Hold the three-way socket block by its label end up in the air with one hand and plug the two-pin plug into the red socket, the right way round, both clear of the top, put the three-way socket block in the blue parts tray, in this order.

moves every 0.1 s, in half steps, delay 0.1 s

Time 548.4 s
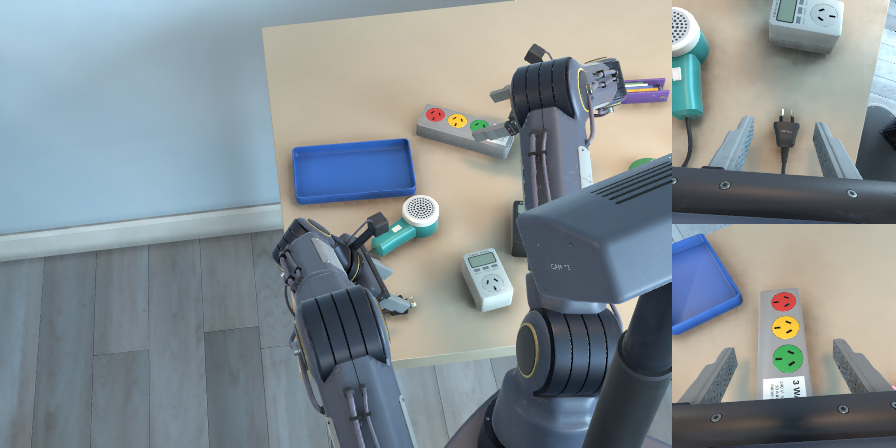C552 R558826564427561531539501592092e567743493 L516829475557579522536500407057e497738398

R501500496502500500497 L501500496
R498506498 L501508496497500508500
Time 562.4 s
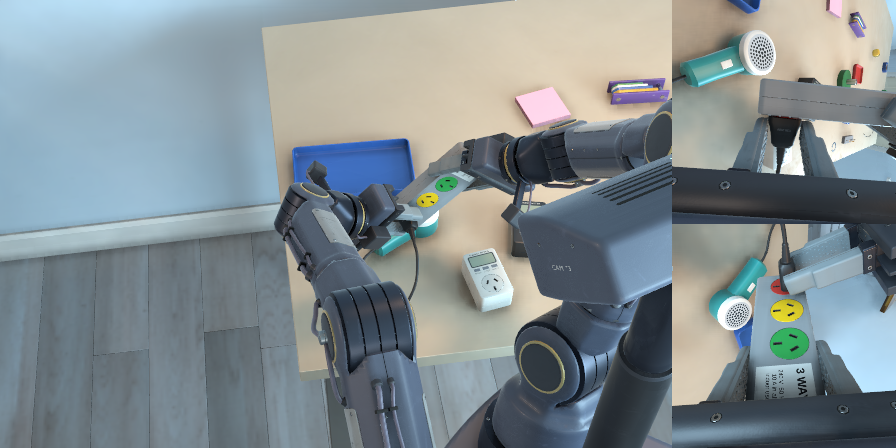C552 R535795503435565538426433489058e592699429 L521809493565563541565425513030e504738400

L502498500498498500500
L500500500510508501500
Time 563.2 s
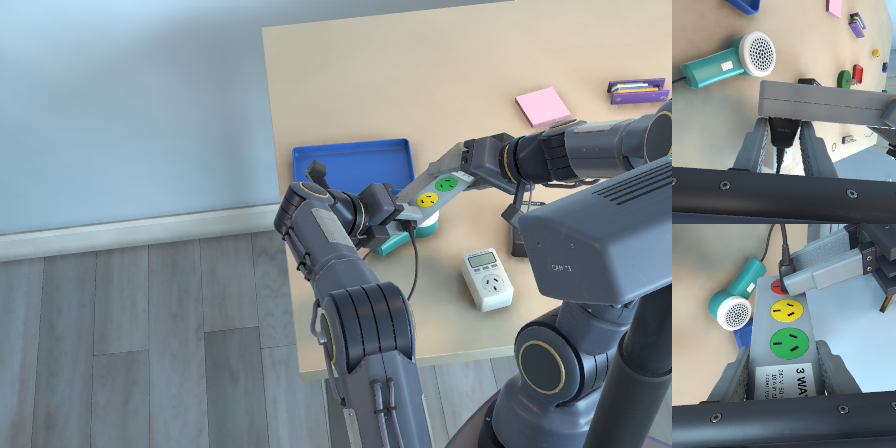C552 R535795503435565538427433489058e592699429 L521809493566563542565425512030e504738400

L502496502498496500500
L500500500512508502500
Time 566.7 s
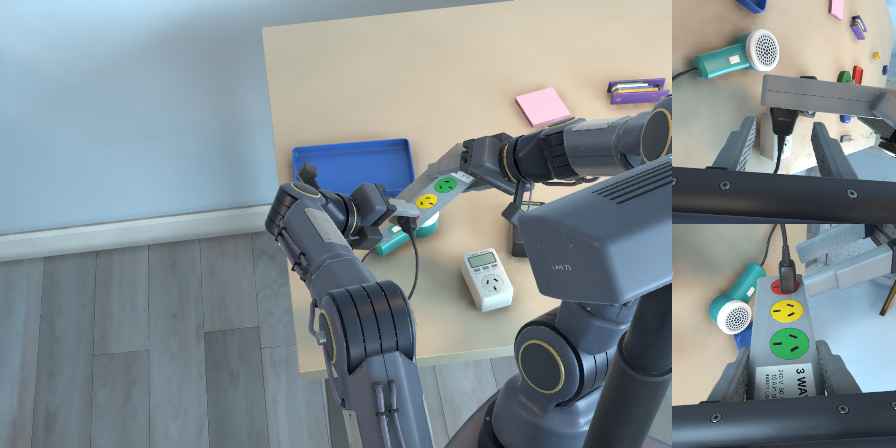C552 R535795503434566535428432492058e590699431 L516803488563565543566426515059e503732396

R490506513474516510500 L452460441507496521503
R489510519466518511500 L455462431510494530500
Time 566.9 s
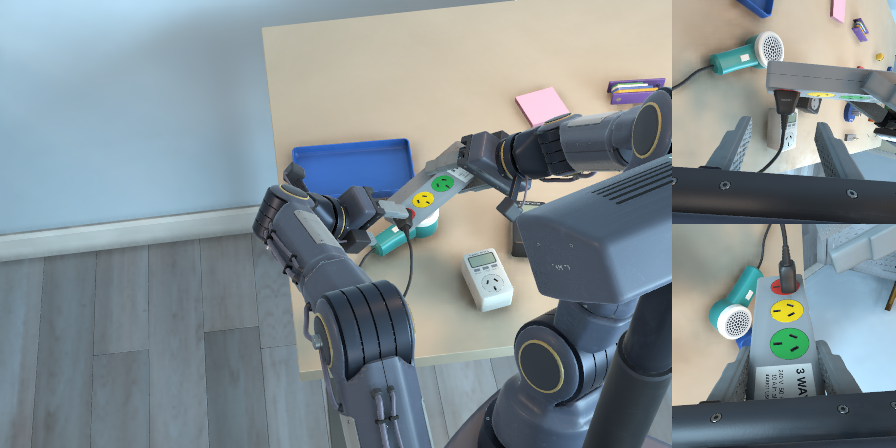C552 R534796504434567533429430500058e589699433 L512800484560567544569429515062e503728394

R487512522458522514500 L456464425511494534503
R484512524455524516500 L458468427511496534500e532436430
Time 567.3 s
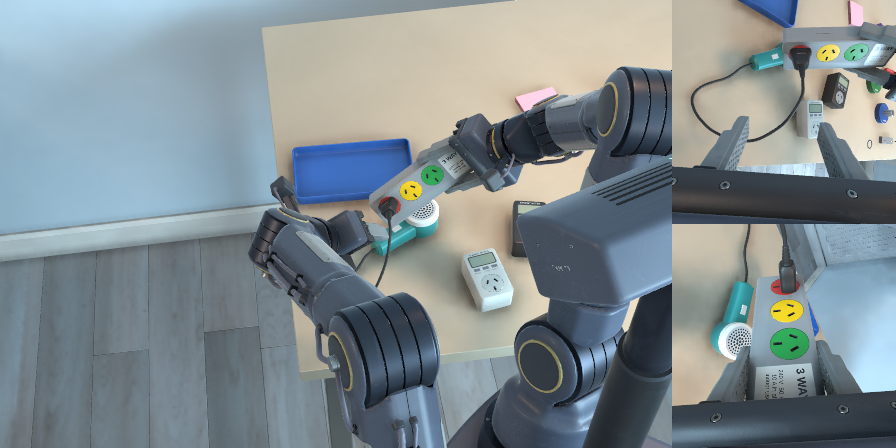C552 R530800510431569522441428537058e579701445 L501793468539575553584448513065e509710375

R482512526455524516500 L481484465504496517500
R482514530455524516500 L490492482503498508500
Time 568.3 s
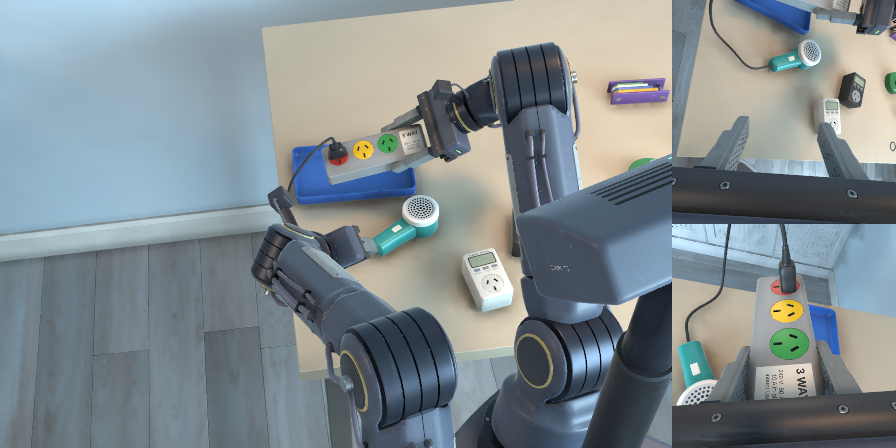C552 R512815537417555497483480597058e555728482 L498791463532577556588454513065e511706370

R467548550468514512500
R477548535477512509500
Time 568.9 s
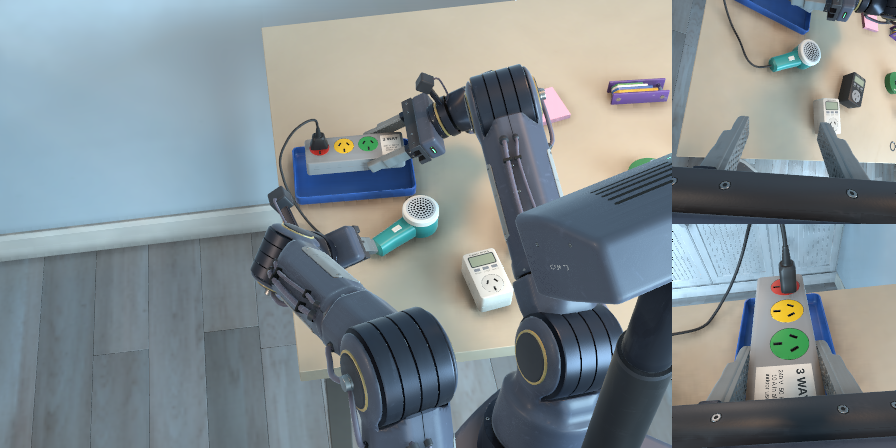C552 R506828546412548493492500600058e552746492 L498791463532577556588454513065e511706370

R500500498
hold
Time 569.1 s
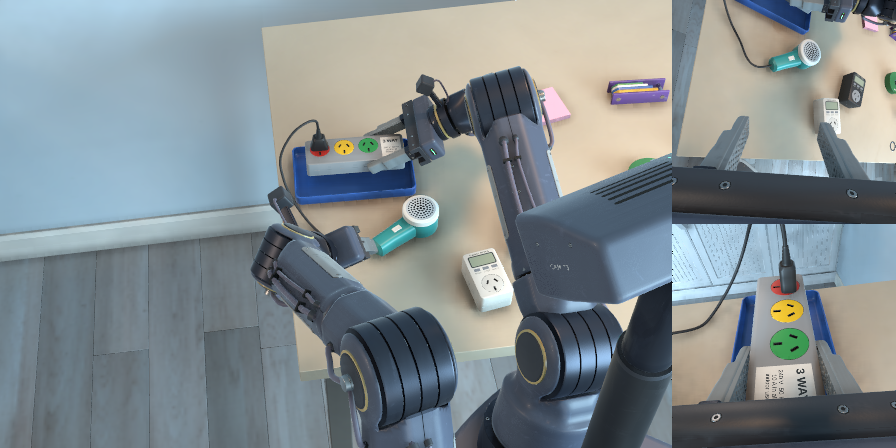C552 R506829546412547493493500600058e552747493 L498791463532577556588454513065e511706370

hold
hold
R501506496
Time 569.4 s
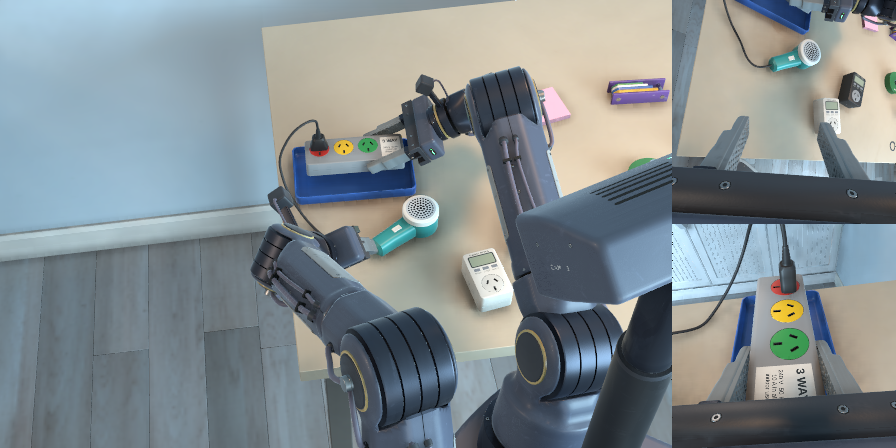C552 R506829546412547493493500600058e552747493 L498791463532577556588454513065e511706370

R501518494
R499528494
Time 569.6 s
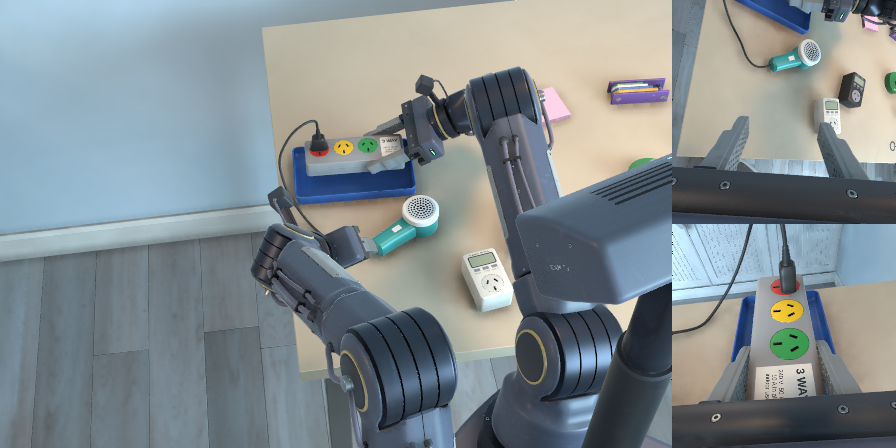C552 R506830546412548493493500600058e552749493 L498791463532577556588454513065e511706370

R499532494
R501526494
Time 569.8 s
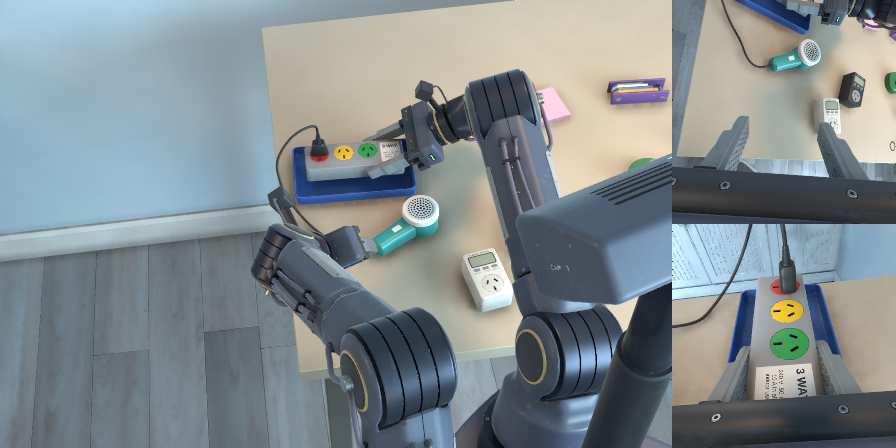C552 R506834546412547493492500600058e552751494 L498791463532577556588454513065e511706370

R503514496
hold
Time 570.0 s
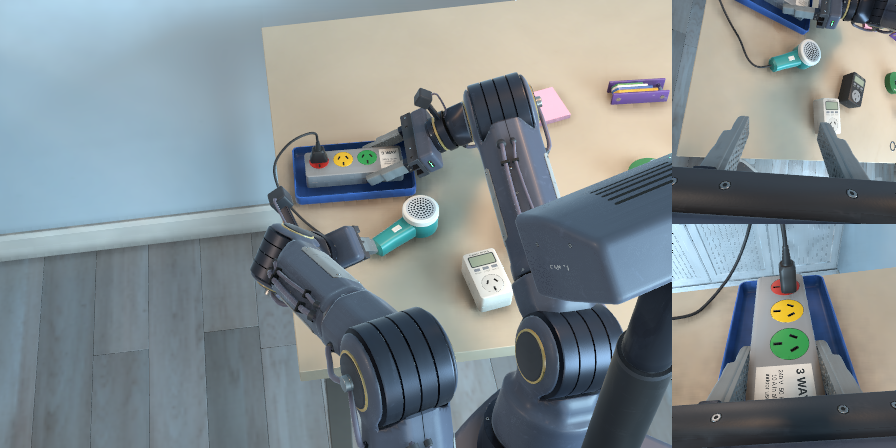C552 R506836545412547493493500600058e552752495 L498791463532577556588454513065e511706370

hold
hold
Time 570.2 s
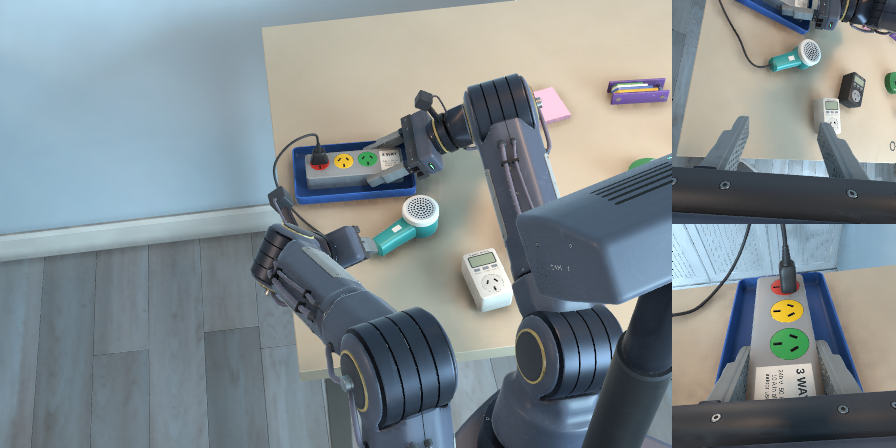C552 R506837545412548494493500600058e552753495 L498791463532577556588454513065e511706370

R500498498500500500510
R500498498500500500508
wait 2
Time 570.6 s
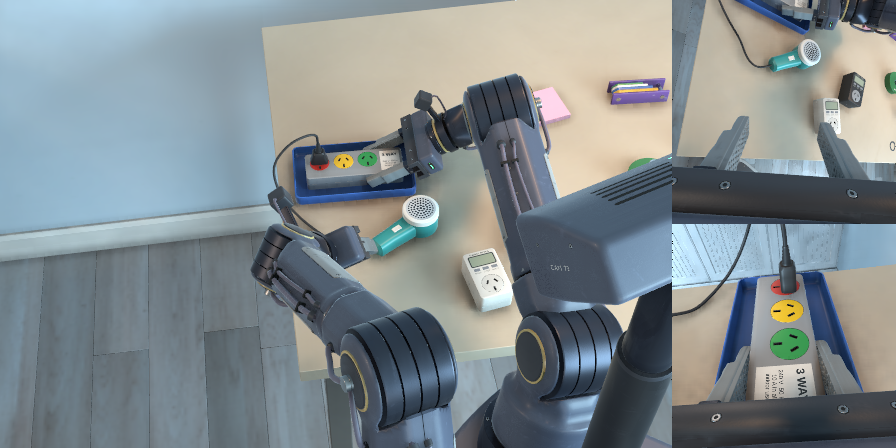C552 R506837545412548493493500600058e552753495 L498791463532577556588454513065e511706370

hold
hold
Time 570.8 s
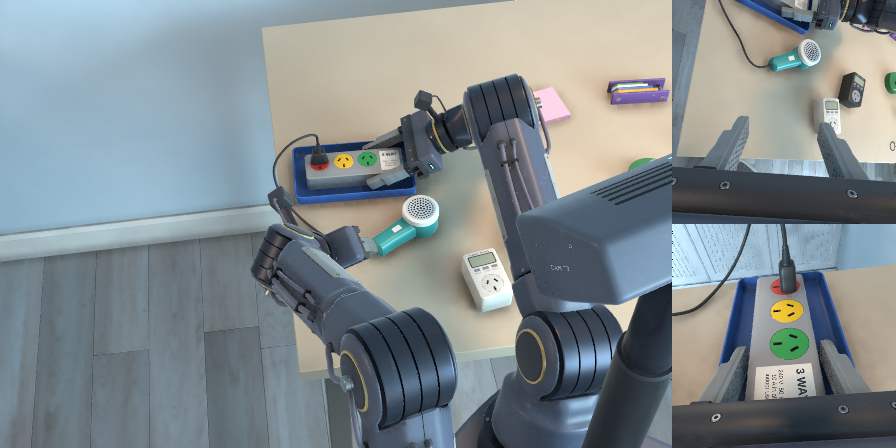C552 R506837546412548493493500600066e552753495 L498791463532577556588454513065e511706370

R501496496
R503490496
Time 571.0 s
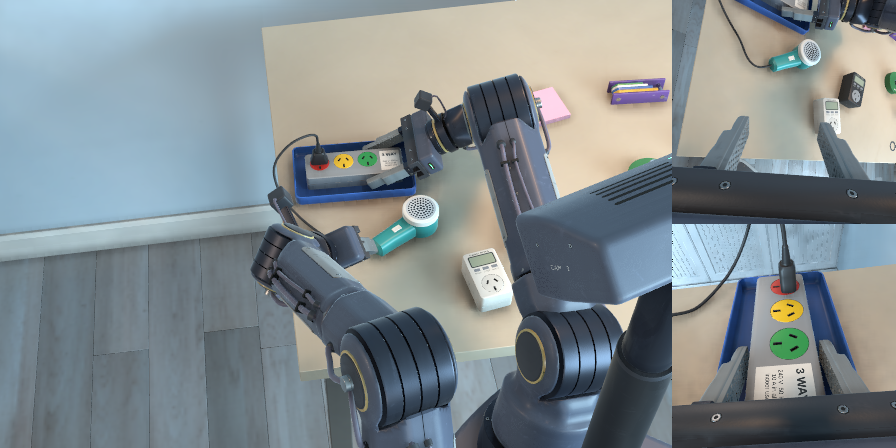C552 R506837545412548493493500600066e552753495 L498791463532577556588454513065e511706370

R505480497
R509464495
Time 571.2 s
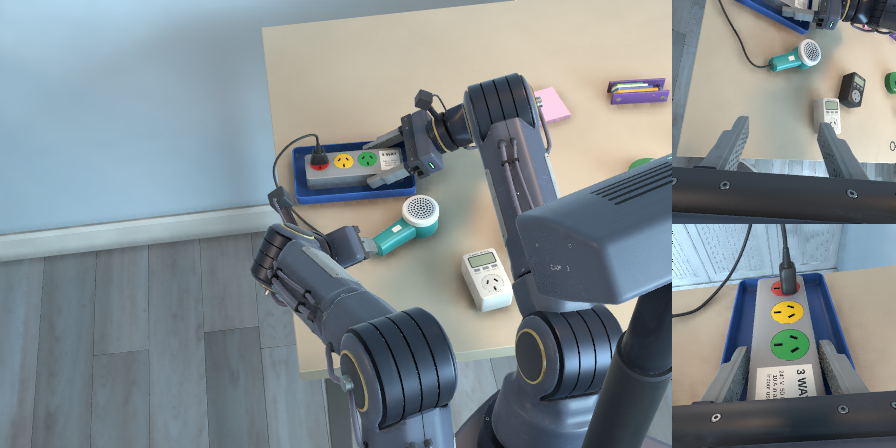C552 R506836545412548494493500600066e552751494 L498791463532577556588454513065e511706370

R515450492500500498508
R522434485501500494500
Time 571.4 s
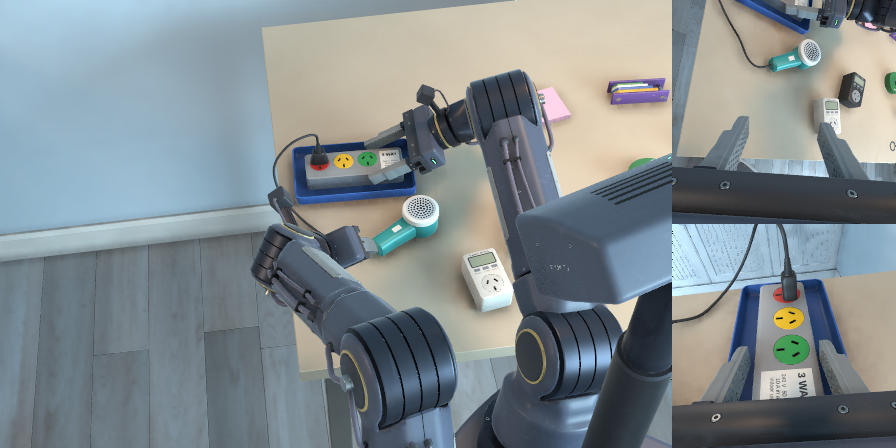C552 R508831545413548494493500600066e553747493 L498791463532577556588454513065e511706370

R530424476499500490515
R537414467500498484500
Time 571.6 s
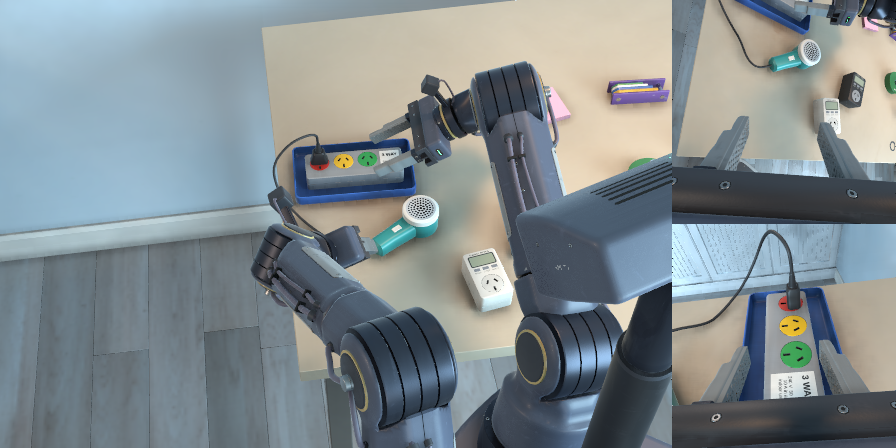C552 R510823543414551494493500600067e554739489 L498791463532577556588454513065e511706370

R544414460503498482521
R542422460503500482500e506422444
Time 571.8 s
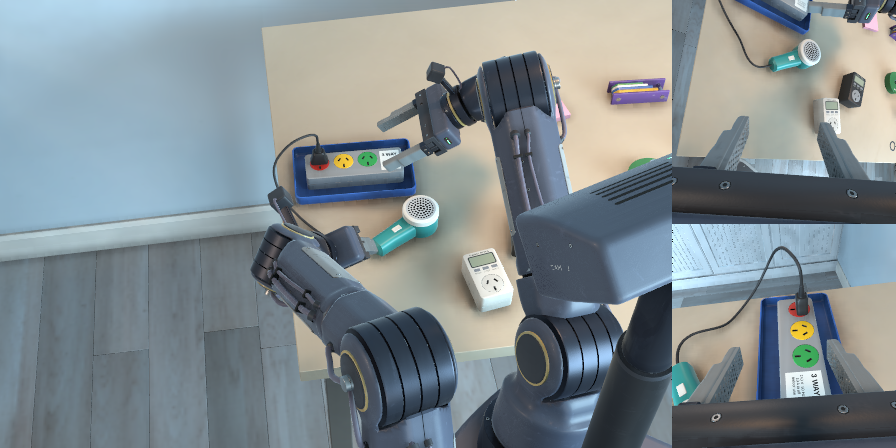C552 R515814539418557494493500600088e555729483 L498791463532577556588454513065e511706370

R535436465500500484500
R524452475500498488500
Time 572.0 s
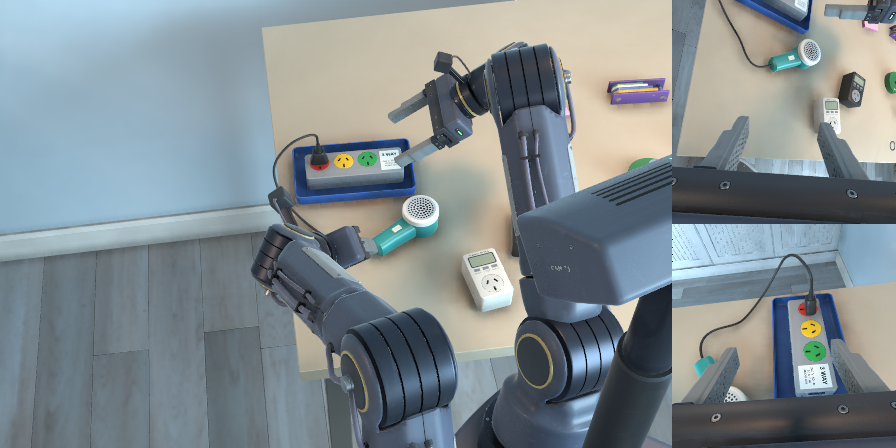C552 R519807535421561495493500600088e555722478 L498791463532577556588454513065e511706370

R517468482501498492500
R510484489
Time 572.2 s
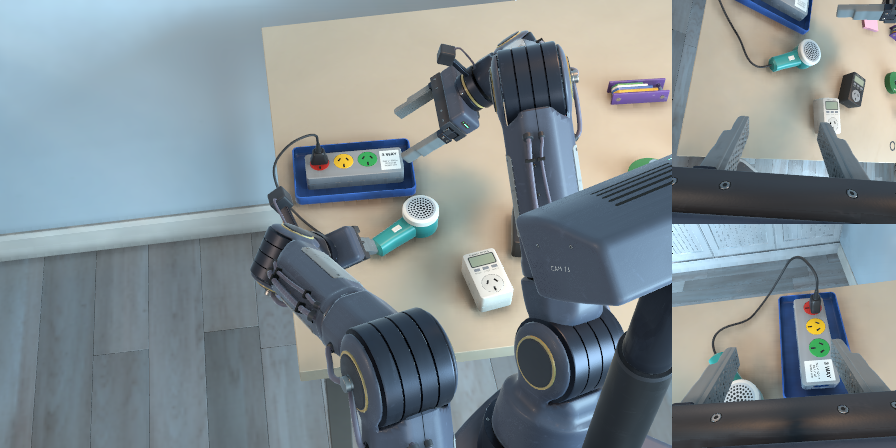C552 R520804534423563494492500600088e556720476 L498791463532577556588454513065e511706370

hold
hold
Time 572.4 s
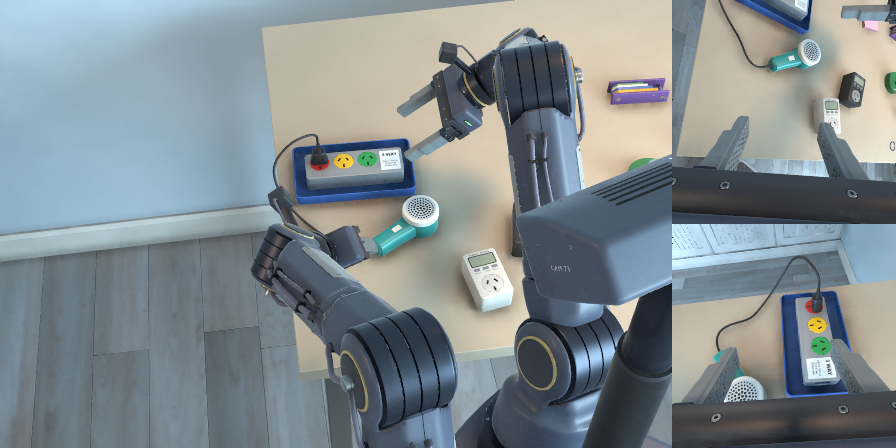C552 R521803533424564494492500600088e557719474 L498791463532577556588454513065e511706370

hold
hold
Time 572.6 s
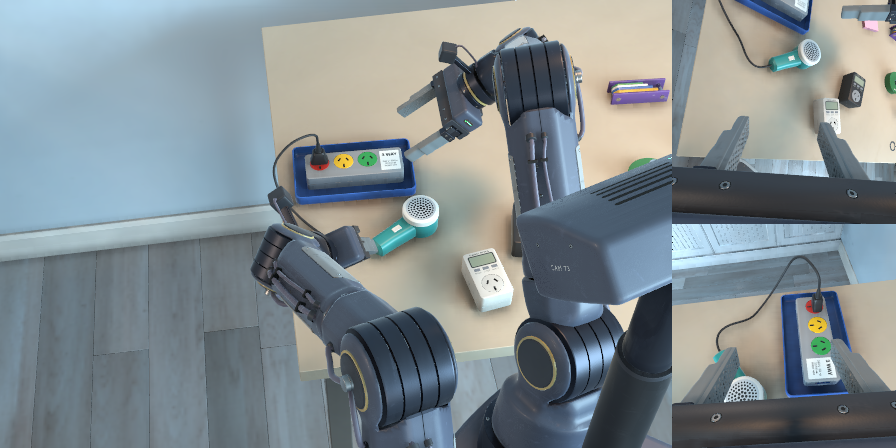C552 R521803533424564494492500600088e557719474 L498791463532577556588454513065e511706370

hold
hold
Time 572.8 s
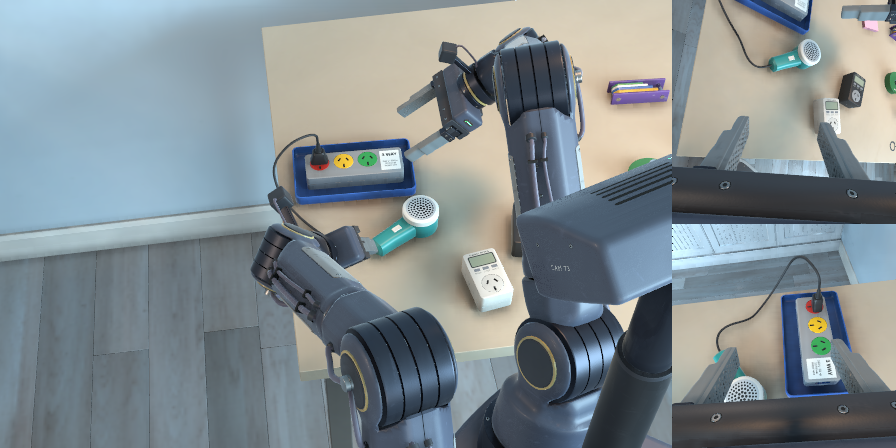C552 R521803533424564494492500600088e557719474 L498791463532577556588454513065e511706370

hold
hold
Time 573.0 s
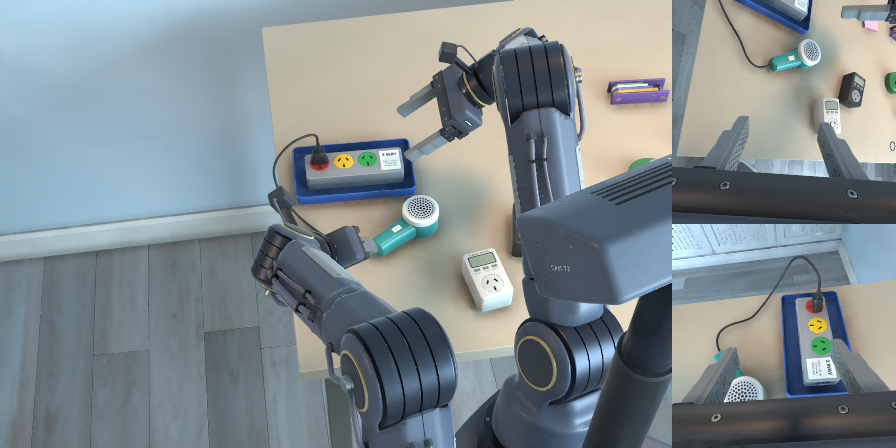C552 R521803533424564494492500600088e557719474 L498791463532577556588454513065e511706370

hold
hold
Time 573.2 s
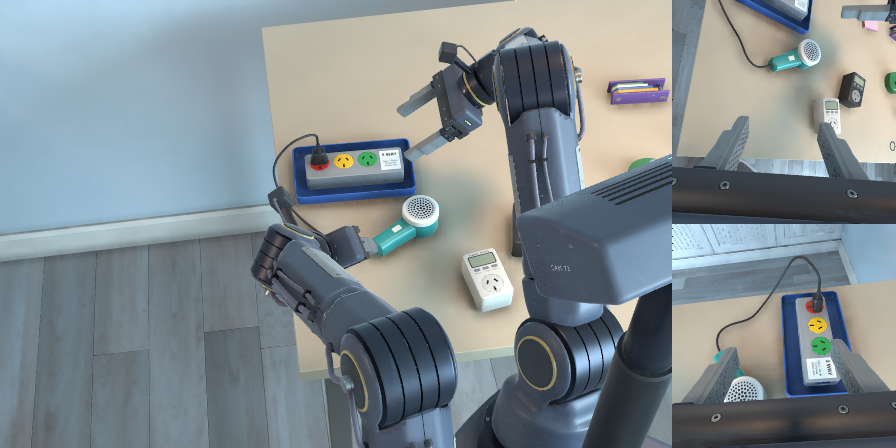C552 R521803533424564494492500600088e557719474 L498791463532577556588454513065e511706370

done
